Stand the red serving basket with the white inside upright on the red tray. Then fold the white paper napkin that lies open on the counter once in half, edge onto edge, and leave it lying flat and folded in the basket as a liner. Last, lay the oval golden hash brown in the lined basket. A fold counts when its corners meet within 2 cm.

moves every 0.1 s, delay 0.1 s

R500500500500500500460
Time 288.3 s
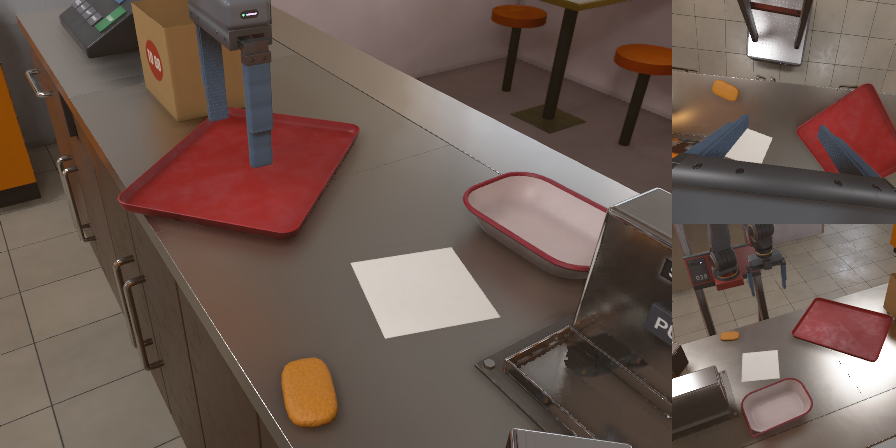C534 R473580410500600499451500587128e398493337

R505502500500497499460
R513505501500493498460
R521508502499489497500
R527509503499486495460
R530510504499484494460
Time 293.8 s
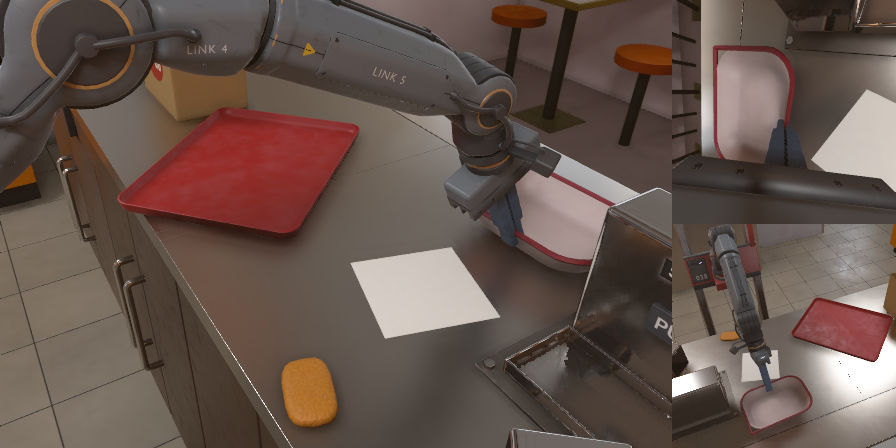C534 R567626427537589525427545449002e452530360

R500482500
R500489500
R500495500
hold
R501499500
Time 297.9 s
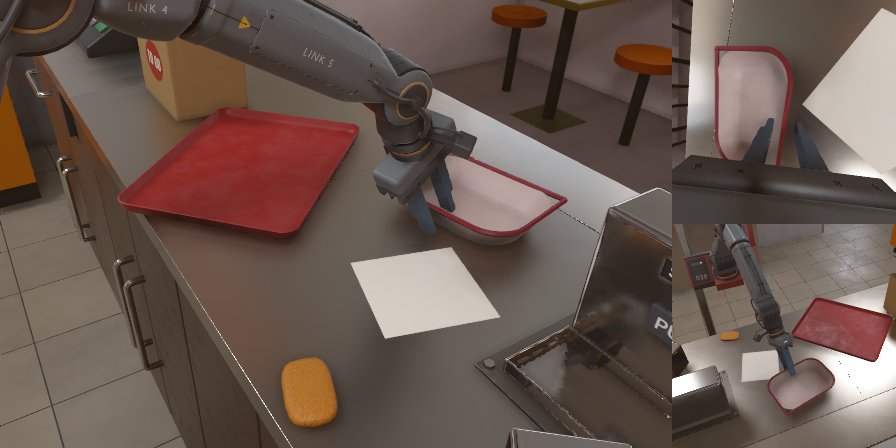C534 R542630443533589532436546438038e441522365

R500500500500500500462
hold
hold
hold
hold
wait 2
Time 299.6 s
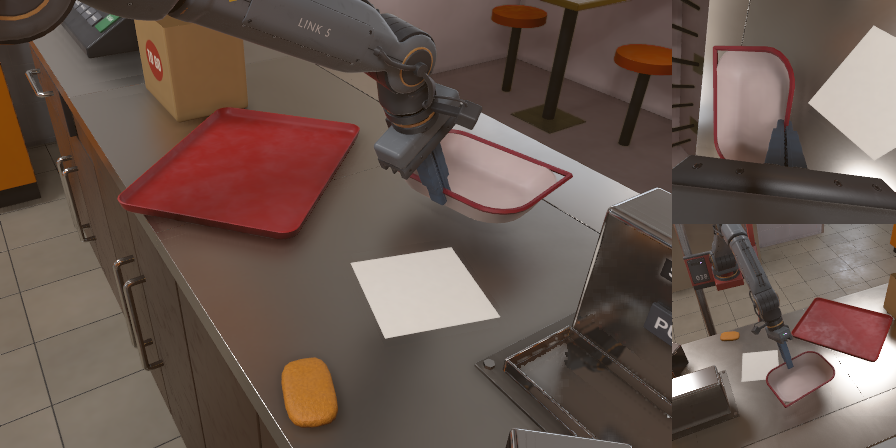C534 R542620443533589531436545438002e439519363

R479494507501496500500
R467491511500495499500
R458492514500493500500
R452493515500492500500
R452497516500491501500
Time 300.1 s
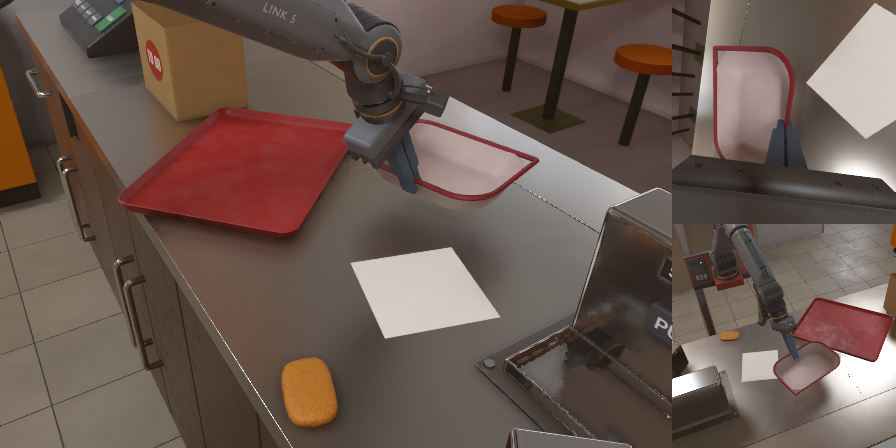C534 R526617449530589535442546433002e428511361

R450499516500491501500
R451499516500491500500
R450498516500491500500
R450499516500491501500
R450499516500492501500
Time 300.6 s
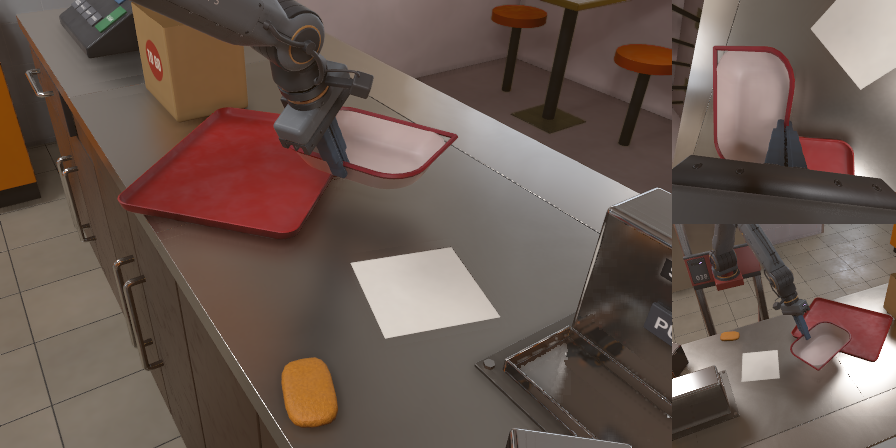C534 R498616458524589539454546424002e416505360

R451499516500492500500
R451499516501491500500
R450499516501491501500
R450499516500491501500
R453500515500491500500
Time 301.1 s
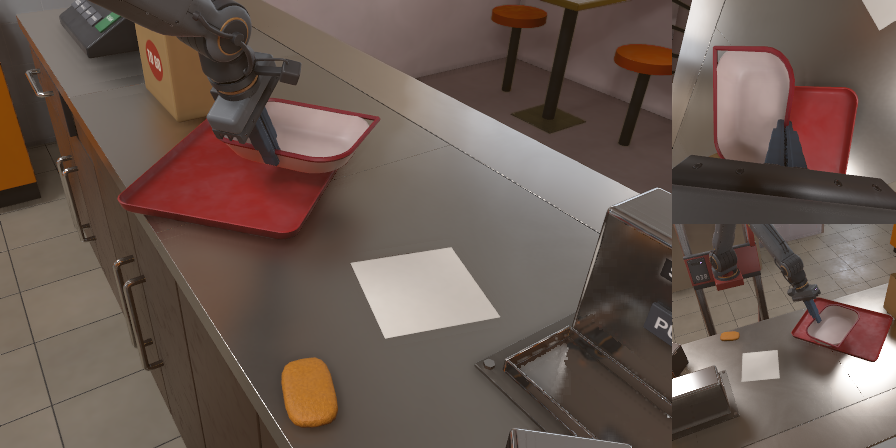C534 R471616467517589542467546417002e406501360

R463510511500493500500
R476520508501496501500
R488525504501498501500
R497524501
R500519500500500500500
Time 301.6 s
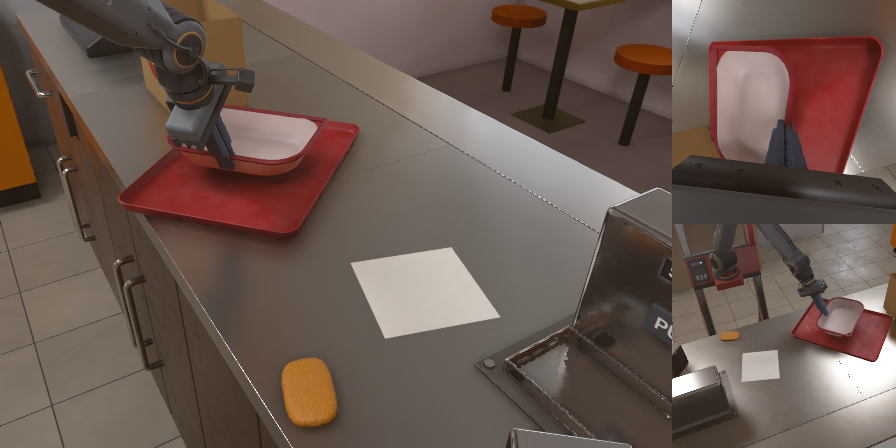C534 R456625471513589544475546415002e405503364

R501513500500500500520
R500506500
hold
hold
hold
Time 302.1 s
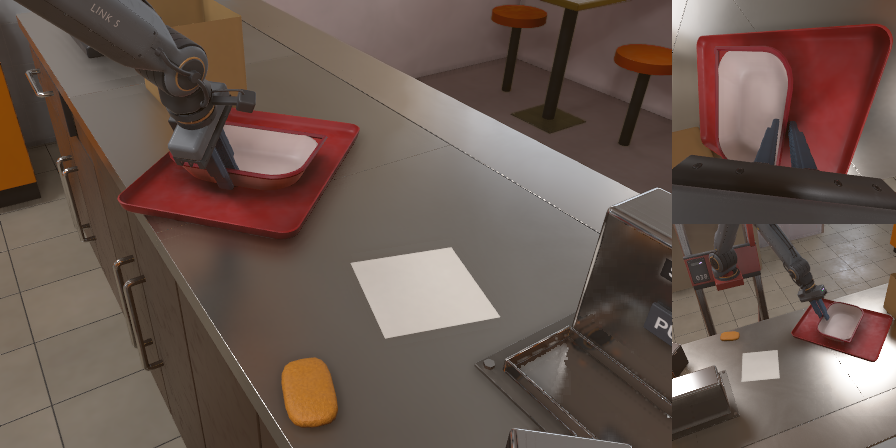C534 R456629471513589544475546415022e405504365

hold
R499491495
R498481490500500500540
R499473484
R503472480499502501500
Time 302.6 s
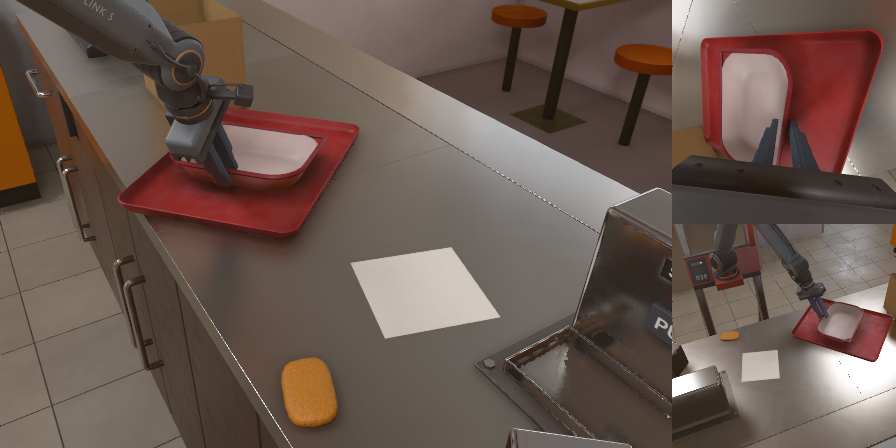C534 R456624468513589544475546415022e403501359

R512479476497507503500
R520490474495513505500
R527497472493515506500
R529499472493515506500
R530501472494516506500
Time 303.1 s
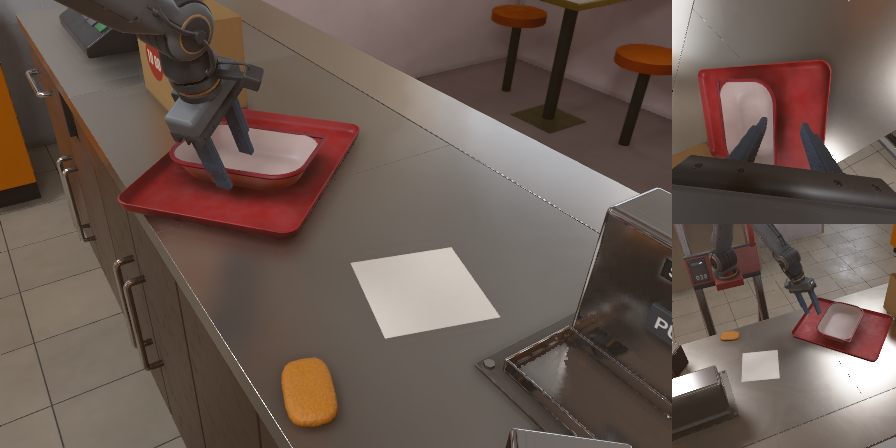C534 R465616454513593535455537418062e404499354

R530501471494516506500
R530501471493515506500
R530500472493515506500
R529500472494516506500
R529501472494516506500
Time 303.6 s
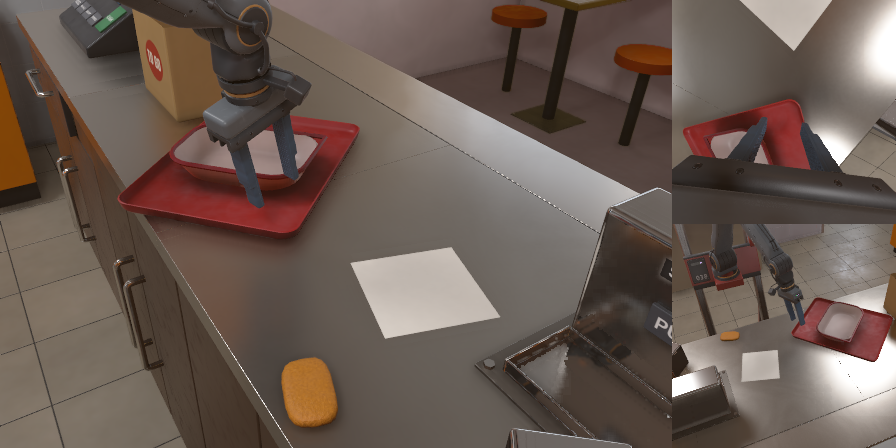C534 R482616438510598520429521433062e412501354

R529500472493515506500
R529501472493515506500
R529500471494516506500
R529500472494516506500
R528503473493515506500
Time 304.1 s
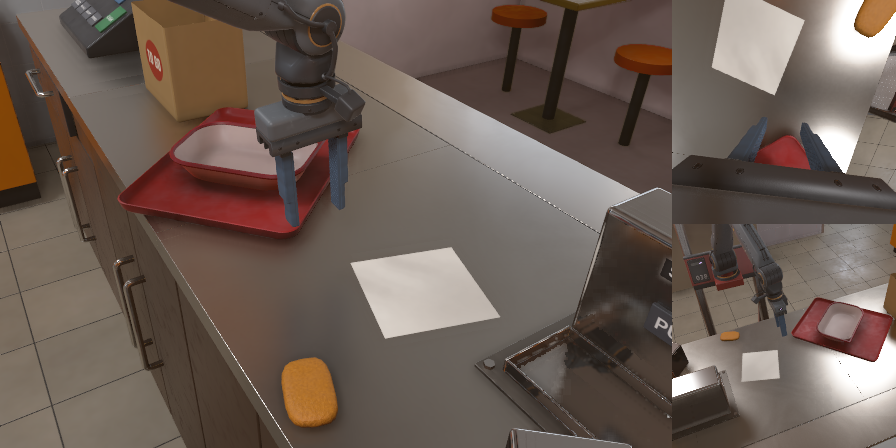C534 R498616423502600507410504456062e423506355

R527506474494514505500
R526512475496510503500
R525518477497506502500
R523525480
R520527483
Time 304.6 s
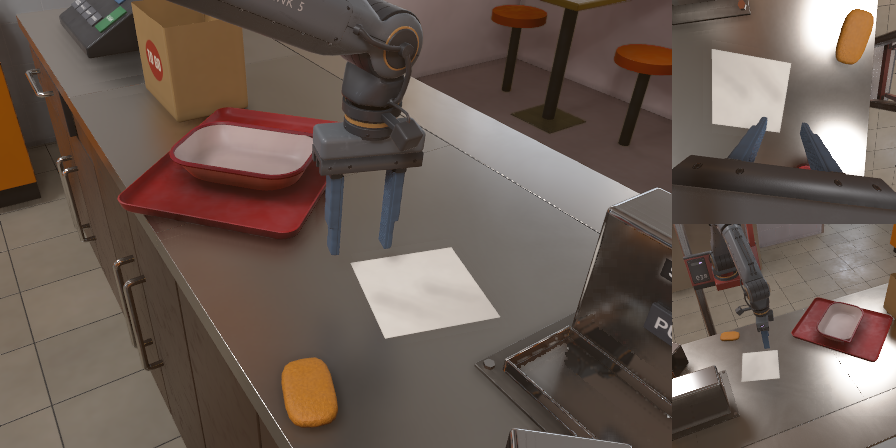C534 R512623409494600499404494474062e435513356

R515521487
R509514492
R504506496
hold
R500500500
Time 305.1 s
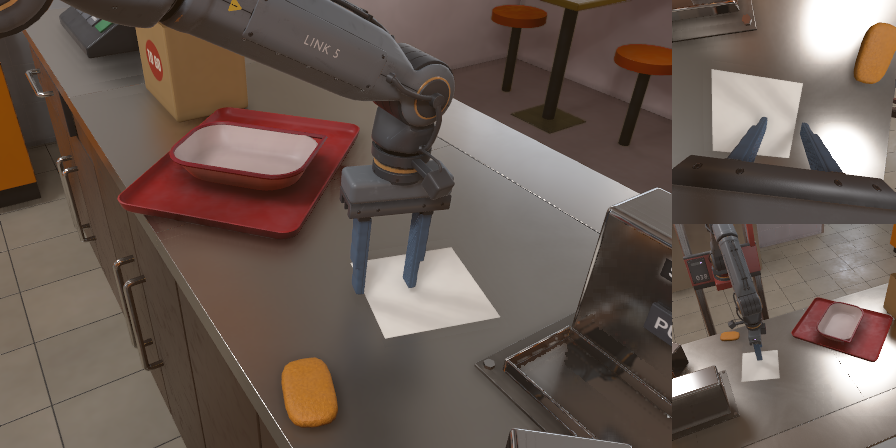C534 R518631404495600499404494474062e439516356

hold
hold
R499502500
R499504500
R499505500
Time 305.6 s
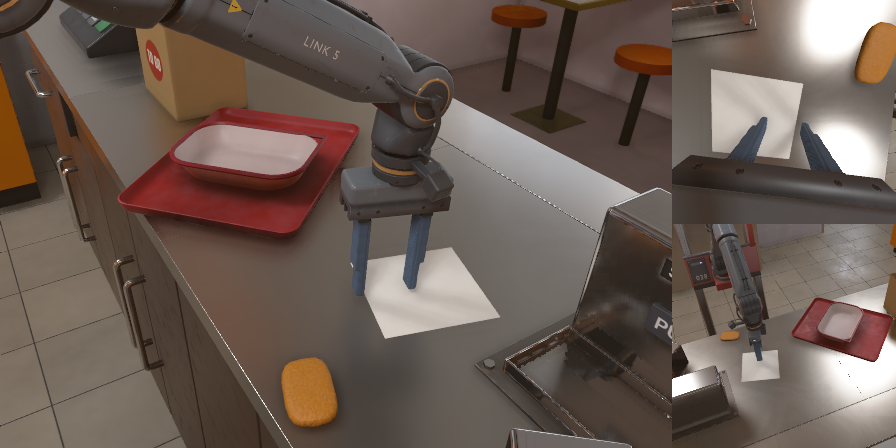C534 R518632404495600499404495474062e440516356

R499505500
R500505500
R500504500
R500504500
R500504500
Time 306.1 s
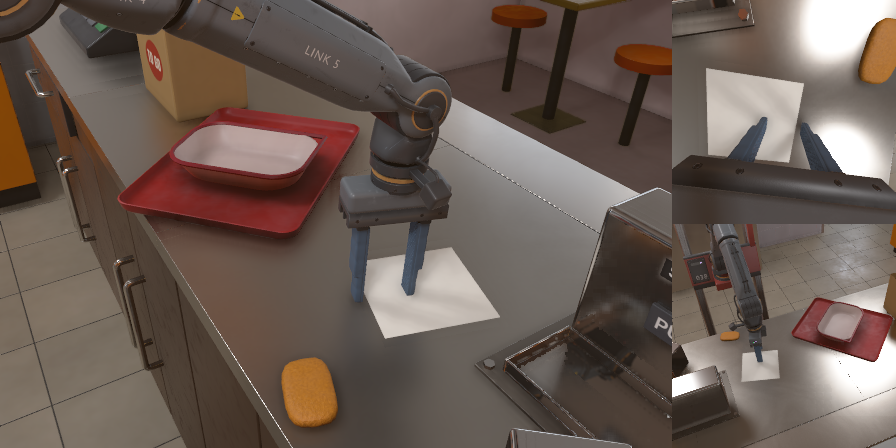C534 R518635404495600499404495474062e440517356

R500500500
hold
hold
hold
hold
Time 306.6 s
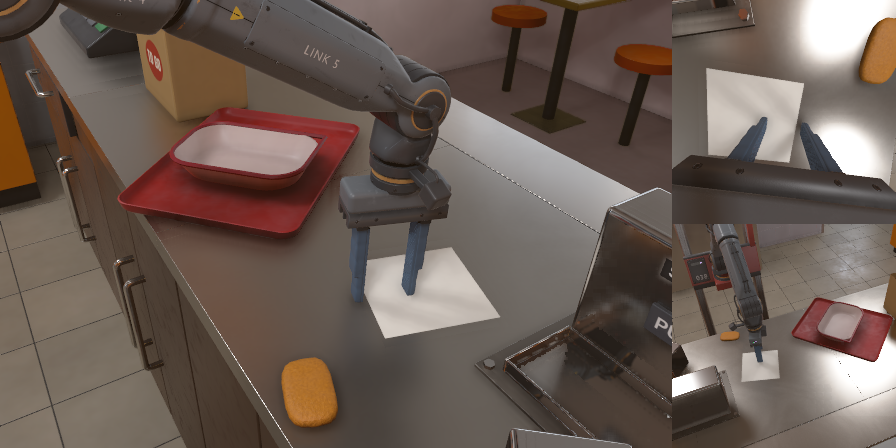C534 R518635404495600499404495474062e440517356

hold
R493500498500499500500
R484501496500498500500
R474501494500496500500
R467501492500495500500
R460501490500495501500
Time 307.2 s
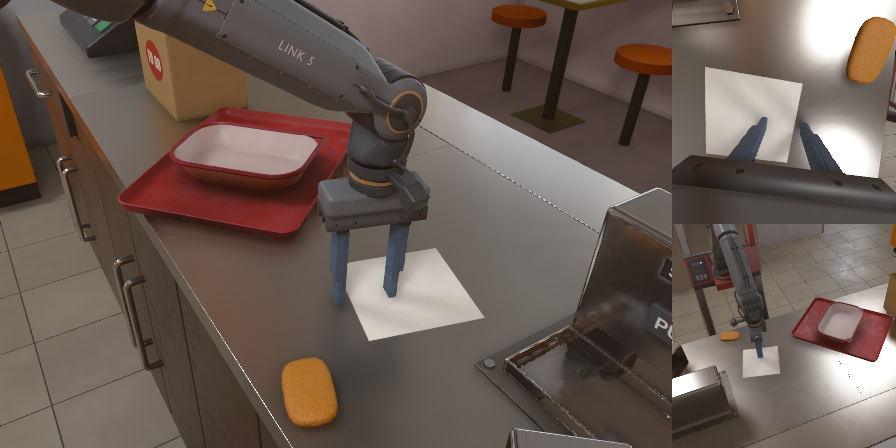C534 R507635402496600499405496469062e433511354

R456501490500494501500
R455501489500493501500
R455501489499493501500
R455501489499494501500
R455501489500494501500
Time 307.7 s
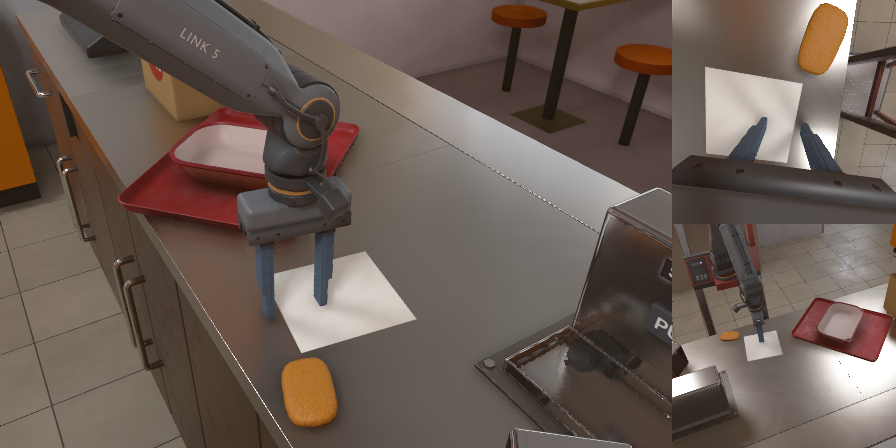C534 R483635396496600498410496458062e417501347

R456501489500494501500
R458501491499494501500
R465501492499495502500
R473502494500496502500
R483502496
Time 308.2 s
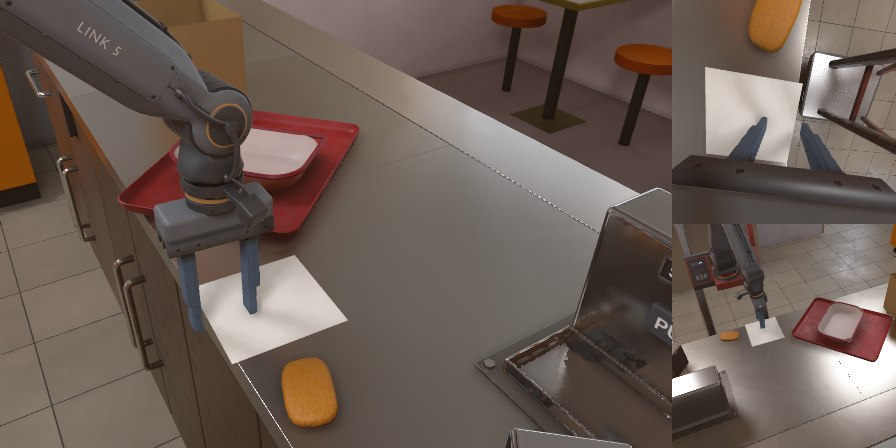C534 R463635391497600498414496449062e404495340

R490502497499499501500
R496502498
hold
R500502500500500502500
hold
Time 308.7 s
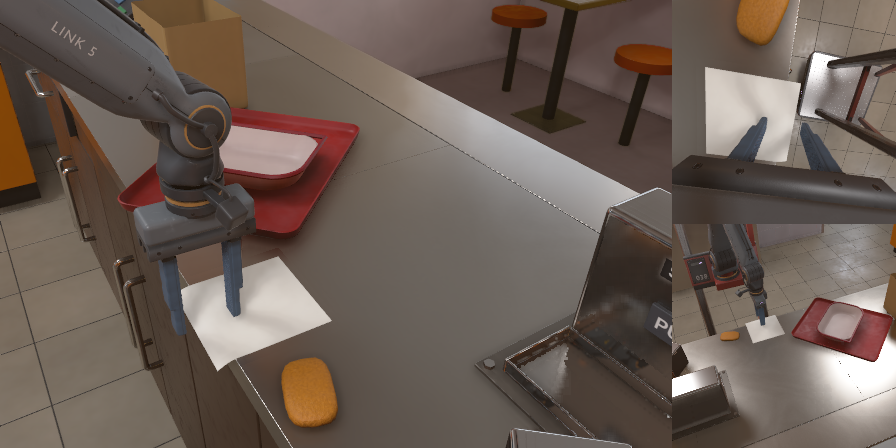C534 R460635390496600498415496448062e402495339

hold
hold
R502501500501501494500
R503501500503501487500
R502502500505501485500
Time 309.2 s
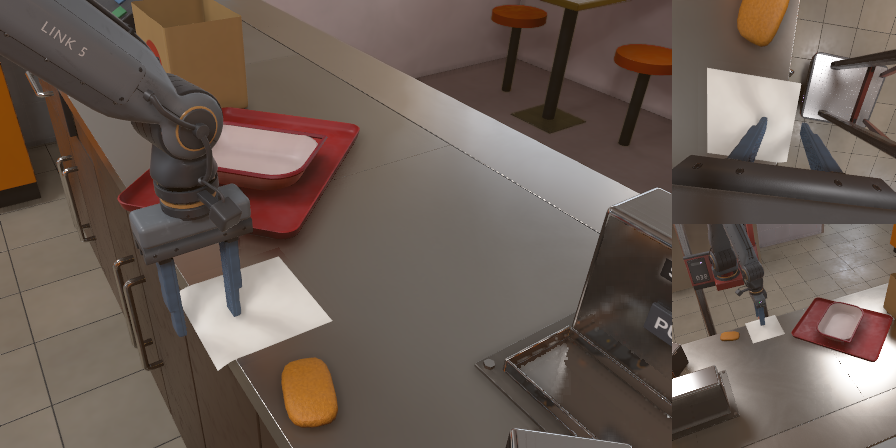C534 R460635390506600500415505448062e398493337

R501503500505501484500
R501503500505501483500
R502503501505501484500
R502503502505501486500
R501502501505501488500
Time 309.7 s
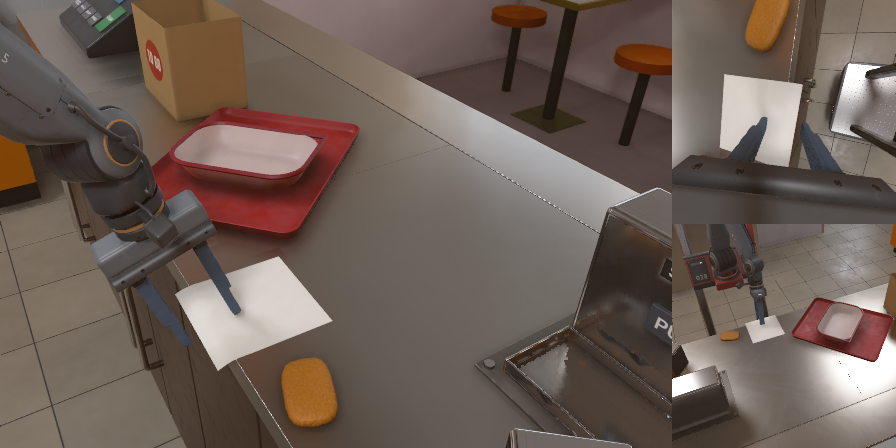C534 R461637390535593509420535451062e390492331

R502502502504501490500
R504500503502501494500
R506496504501500498500
R505490503
R504486502
